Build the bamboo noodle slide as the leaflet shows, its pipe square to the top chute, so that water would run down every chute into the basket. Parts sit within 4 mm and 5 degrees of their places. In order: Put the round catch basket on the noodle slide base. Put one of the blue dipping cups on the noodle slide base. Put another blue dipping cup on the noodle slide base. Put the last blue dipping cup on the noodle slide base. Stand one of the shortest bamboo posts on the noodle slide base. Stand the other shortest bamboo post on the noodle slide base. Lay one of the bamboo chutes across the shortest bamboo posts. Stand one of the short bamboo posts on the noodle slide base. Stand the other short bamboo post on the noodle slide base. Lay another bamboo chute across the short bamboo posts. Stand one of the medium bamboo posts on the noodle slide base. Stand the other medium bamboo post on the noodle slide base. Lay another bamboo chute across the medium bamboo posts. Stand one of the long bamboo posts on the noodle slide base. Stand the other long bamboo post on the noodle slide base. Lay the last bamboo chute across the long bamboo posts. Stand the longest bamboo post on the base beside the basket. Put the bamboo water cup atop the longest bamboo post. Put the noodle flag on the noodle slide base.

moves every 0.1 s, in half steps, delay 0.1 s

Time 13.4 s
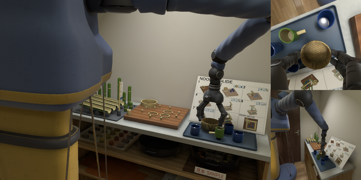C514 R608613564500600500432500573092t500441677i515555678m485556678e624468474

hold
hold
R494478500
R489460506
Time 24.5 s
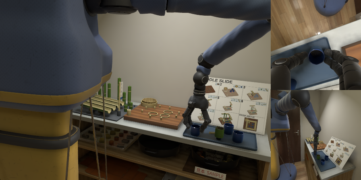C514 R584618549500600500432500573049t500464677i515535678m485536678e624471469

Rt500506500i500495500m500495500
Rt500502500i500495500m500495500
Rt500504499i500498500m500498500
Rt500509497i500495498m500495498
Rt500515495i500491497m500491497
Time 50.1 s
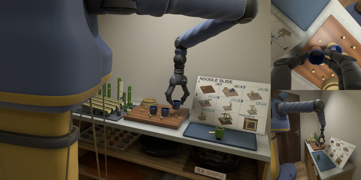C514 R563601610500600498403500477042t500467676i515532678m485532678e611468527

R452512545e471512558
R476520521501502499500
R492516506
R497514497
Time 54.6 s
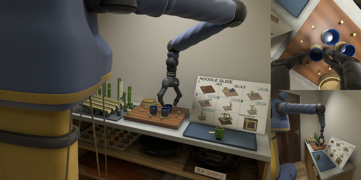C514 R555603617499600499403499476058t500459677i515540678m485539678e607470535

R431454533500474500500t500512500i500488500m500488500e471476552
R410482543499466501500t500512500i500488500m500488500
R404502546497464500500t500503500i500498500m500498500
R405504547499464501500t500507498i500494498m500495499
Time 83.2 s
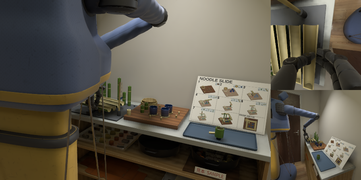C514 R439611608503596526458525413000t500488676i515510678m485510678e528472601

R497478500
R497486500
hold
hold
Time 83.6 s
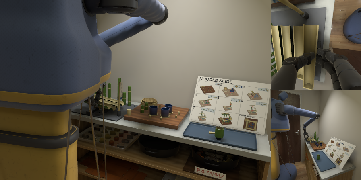C514 R439608608503596526458525413000t500488676i515510678m485510678e529471601

R497480497
R497458497
R499428499
R497408500e510428496
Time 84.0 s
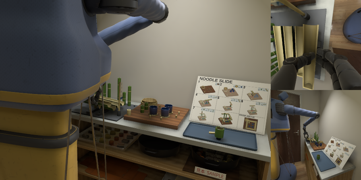C514 R439602608503596526458525413000t500488676i515510678m485510678e530465601

R497392500e506412494
R496386499
R500386500
R508386503500496500500
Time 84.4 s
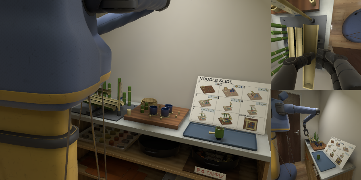C514 R439579608503596527459526413000t500488676i515510678m485510678e532446599

R533396507499482499500e569424459
R557414511499468499500e604432440
R576442514499456501500e624446423
R585468517499452501500e633478417
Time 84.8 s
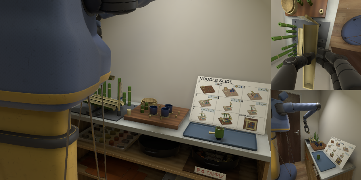C514 R448559610499596527474525407000t500488676i515510678m485510678e550431587

R591484519497448500500e638506412
R595492521497444500500e637520405
R599494522499442501500e630524398
R600494521499442501500e610520401
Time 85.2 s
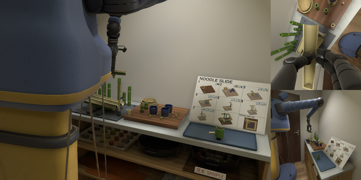C514 R468557614488597522512523404000t500488676i515510678m485510678e577432568

R602494519500442500500e594516405
R605492522500440500500e579512412
R609492524499438499500e562506423
R608494525499436499500e544498439
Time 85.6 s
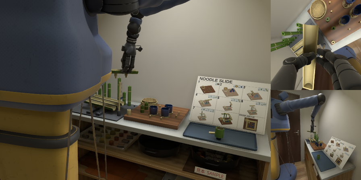C514 R491556619480597514552523417000t500488676i515510678m485510678e594434549

R603500524499438499500
R601512524499442499500
R588534517499448499500
R564560512500462497500
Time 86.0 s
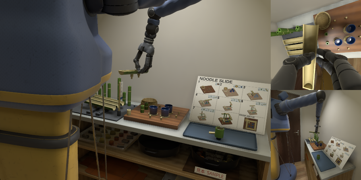C514 R513558624476597503582522447000t500488676i515510678m485510678e599435543

R538580507500476497500e494532520
R517590503500488497500e492538525
R503588500501496499500
R497588497
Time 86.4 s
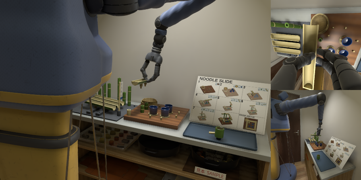C514 R521576625477597498590521461000t500488676i515510678m485510678e597442547

R497582497
R497562497
R497542497
R497524497
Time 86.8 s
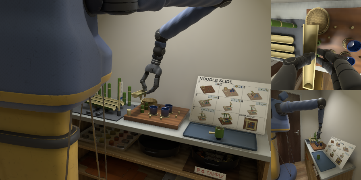C514 R521592625477597499590521461000t500488676i515510678m485510678e596451551

R497512497
R497504500
R497502500
R499500499
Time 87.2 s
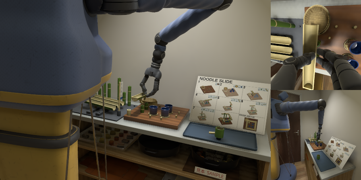C514 R521595625477597499590521461000t500488676i515510678m485510678e596453551

R497498497
hold
hold
R503500497
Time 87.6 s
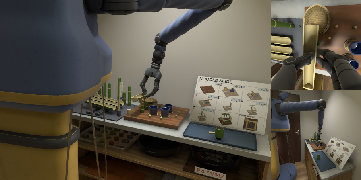C514 R521595625477597499590521461000t500488676i515510678m485510678e596453551

R508504494499500499500e503518497
R510506493e507524493
R510504493499500499500e508524491
R507500496e506514494
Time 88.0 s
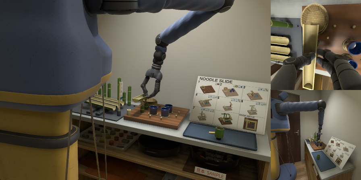C514 R523597624477597498590520461000t500488676i515510678m485510678e598456549

R501500496e501510499
R497502497
R497504497
R499506499
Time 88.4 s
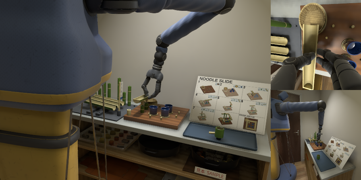C514 R524598624478597498590520461000t500488676i515510678m485510678e598457549

R499506499
R497508500
R496510499
R497512497
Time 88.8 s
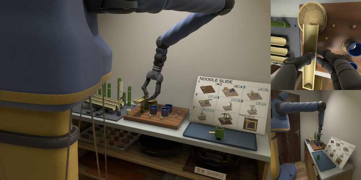C514 R524600624478597498590520461000t500488676i515510678m485510678e598459550

R499512499
hold
hold
hold
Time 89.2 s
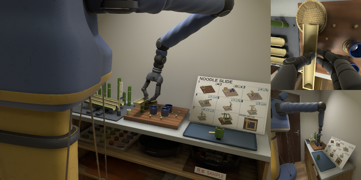C514 R524602624478597498590520461000t500488676i515510678m485510678e598460550

hold
Rt500508496i500494497m500493497
Rt500501500i500499500m500499500
Rt500499500i500501500m500501500
Rt500498500i500503500m500502500
Rt500497500i500504500m500504500
Rt500494500i500506500m500507500
R497498497
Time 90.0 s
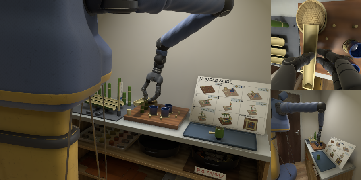C514 R524602624478597498590520461008t500484677i515515678m485514678e598460550

Rt500497500
hold
hold
R497490500
R497476500
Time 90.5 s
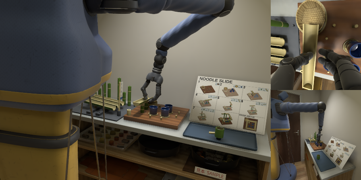C514 R524602624478597498590520461015t500481677i515518678m485518678e598460550

R493460504499504499500
R480444514499516496500
R465440530497530494500t500494500i500507500m500506500
R449452548496546493500t500492500i500508500m500507500e466486543
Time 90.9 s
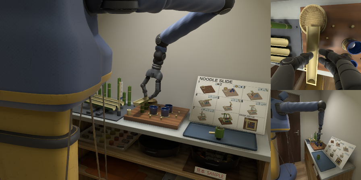C514 R522593626479598499587518454015t500480677i515518678m485518679e596455551

R441470557494554492500e454496558
R437480561494558492500t500497500e449504562
R439482558494558492500
R439482558494558492500
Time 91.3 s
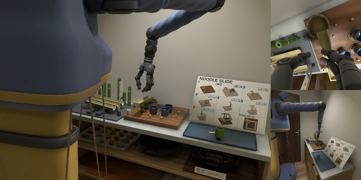C514 R510587639485599502562511423029t500473677i515525678m485525679e586455564

R438480560496558493500
R438480560494558494500
R439482558492556497500
R441482560492556497500
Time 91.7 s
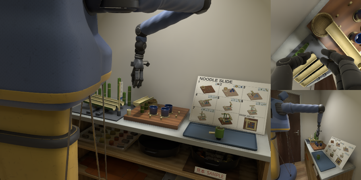C514 R497584652490599502524505403030t500473677i515526678m485525679e572457577

R441484560492556497500e425512555
R441492557492556497500e421516554
R446508551493550496500
R462536536496534496500
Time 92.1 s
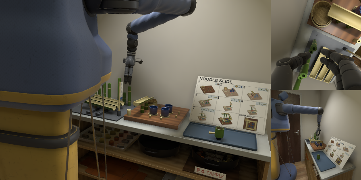C514 R485582665492600499483497402030t500473677i515526678m485525679e556461588

R480554517499520499500
R493548507
R497532500
R497518497
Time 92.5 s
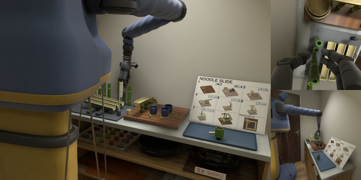C514 R482592669493600498470496405030t500473677i515526678m485525679e552468591

R496512496
R496506499
hold
R499498499
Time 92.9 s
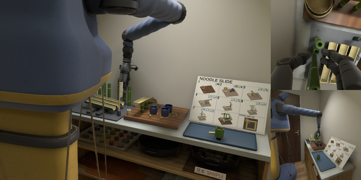C514 R481595669493600498470496405030t500473677i515526678m485525679e551469591

hold
hold
hold
R499512499
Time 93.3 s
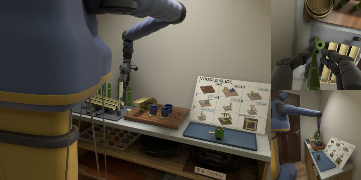C514 R482595669493600498470496405030t500473677i515526678m485525679e551469591

R500528497
R500542497
R500546500
R499538499
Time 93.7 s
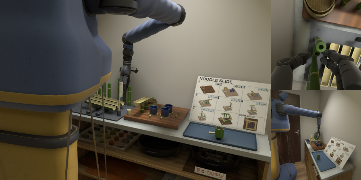C514 R482602669493600498471496405030t500473677i515526678m485525679e550475592

R497522497
R497508497
hold
hold
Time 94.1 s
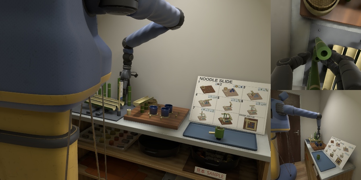C514 R482607669493600498471496405030t500473677i515526678m485525679e550477592

Rt500505500i500495500m500494500
R499498499
Rt500505500i500495500m500494500
Rt500505500i500495500m500495499
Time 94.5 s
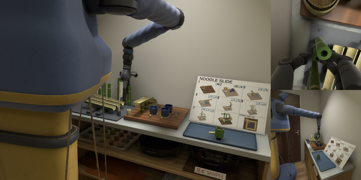C514 R482607669493600498471496405020t500478677i515521678m485520679e550477592

Rt500502500i500499500m500499499
Rt500506498i500495499m500494498
Rt500512495i500490496m500489496
Rt500517493i500487495m500486495
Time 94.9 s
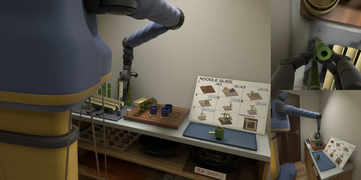C514 R482607669493600498471496405011t500482676i515517677m485516677e550477592

R499492499t500514494
R497482497i500491497
R497474497t500512495m500489496e497484503
R499470499t500507498i500495499m500493498
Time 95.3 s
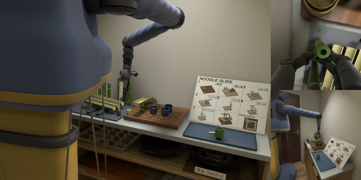C514 R482604669493600498471496405010t500483675i515516677m485515677e550475592

R497466500
R497464497
R499464499t500506497i500496498m500494498
R499470499t500505498i500497499
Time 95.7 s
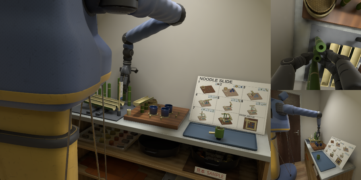C514 R482597669493600498470496405011t500483676i515516678m485515678e551470591

R496478499499500499500m500495498
hold
hold
hold
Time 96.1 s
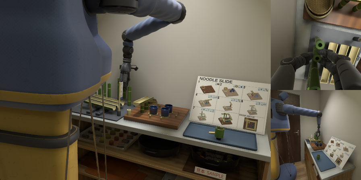C514 R482595669493600498470496405011t500482676i515517678m485516677e551469591

R499480499t500509496i500494497m500492497
R499460499t500514494i500490496m500488495
R499432499i500490496
R496412496t500514494m500487495e506448497
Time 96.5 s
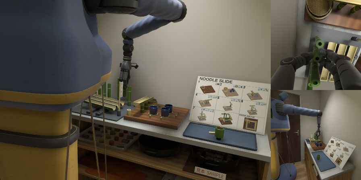C514 R482588669493600498470496405010t500483675i515516677m485515677e552465591

R499396493t500515494i500489496e501414496
R504398484t500517492i500487495m500485494e508412489
R517408463t500520491i500485494m500483493
R531432438497502500500m500482493
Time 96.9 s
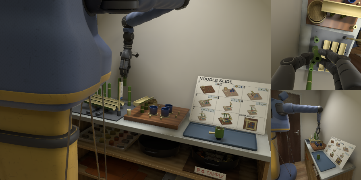C514 R484567665494600498470496405009t500484675i515516677m485515677e557448587

R541464419i500485494e568478452
R546492408497504500500e566470447
R548508404e565476446
R543512405497502500500e566494445
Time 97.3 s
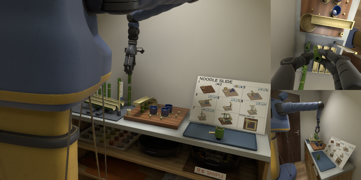C514 R494564647493600498468496405009t500484675i515515677m485515677e571441575

R543514405497502500500t500518492i500487495m500484493e565504443
R546516402499504499500t500519491i500486494m500483493
R546514402t500520490i500485494m500482492
R548514404497502500500t500515493i500489496m500486494
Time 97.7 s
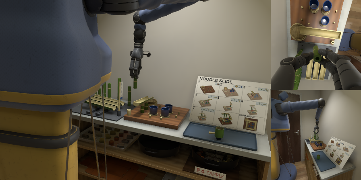C514 R504567626494600498466496406009t500484675i515515677m485515677e586442562

R546514405497504500500t500516493
R546516405t500515494e561516428
R545518406499502499500t500513494i500490496m500487495e553510429
R542522409497502500500t500515494i500489496
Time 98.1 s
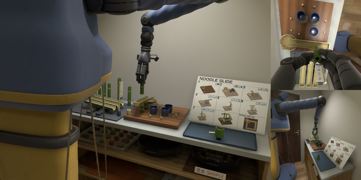C514 R515571606494600498464496407009t500483675i515516677m485515677e599445546

R536534418497502500500e552542430
R532550431499502499500
R520568457499502499500t500514494i500490496
R506574483
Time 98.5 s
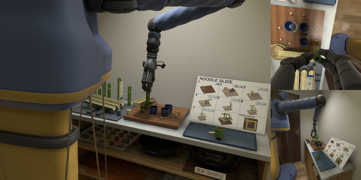C514 R522582592494600497463495407009t500483676i515516677m485515677e606454536

R500560497t500515493
R497542500t500517492i500488495m500485493
R497522497t500519491i500486494m500483492
R499512496t500520491i500485494m500482492
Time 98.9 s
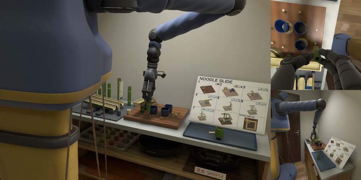C514 R522593592494600496462494408009t500484675i515516677m485514677e606460537

R497504497
R497502500
R497500500
Rt500515493i500489496m500486494
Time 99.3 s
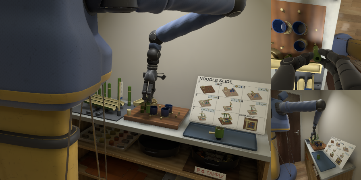C514 R522594592494600497462495408009t500484675i515515677m485514677e606461537

Rt500513495i500491497m500487495
hold
hold
R503500497
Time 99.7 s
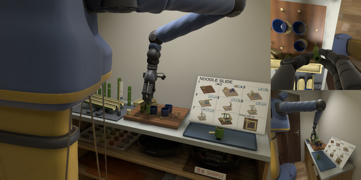C514 R522594592494600497462495407009t500483676i515516677m485514677e606461537

R510504496
R513506496
R510506496
R506502497
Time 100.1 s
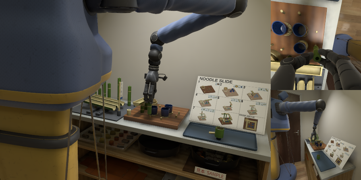C514 R525595591494600497462495407009t500483676i515516677m485514677e607462535

R503500497e504498493
R500502497e503498497
R497506497
R497506500
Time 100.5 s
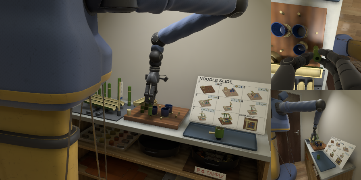C514 R525596591494600497462495407009t500483676i515516677m485514677e607461535

R497512497
R499508499
R499512499
R499516499
